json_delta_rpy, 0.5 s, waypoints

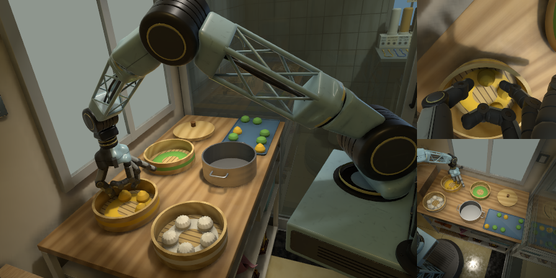R 796 195 62, -1 -3 -100, -48 -88 3, 54, tips 0 -39 176, 30 128 154, 0 38 178, -30 -25 119. Camera 11 672 654, 55 -70 -45, -81 -58 -8

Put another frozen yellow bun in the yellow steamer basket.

{"arm": {"position": {"x": -11.0, "y": -87.6, "z": 61.6}, "rotation": {"roll": -0.6, "pitch": -0.3, "yaw": 0.8}, "thumb": {"thumb_x": 0.0, "thumb_y": 0.0, "thumb_z": -0.1}, "index": {"index_x": 0.0, "index_y": 0.3, "index_z": -0.3}, "middle": {"middle_x": 0.0, "middle_y": -0.4, "middle_z": 0.0}, "ring": {"ring_x": 0.0, "ring_y": 0.1, "ring_z": 0.0}}}
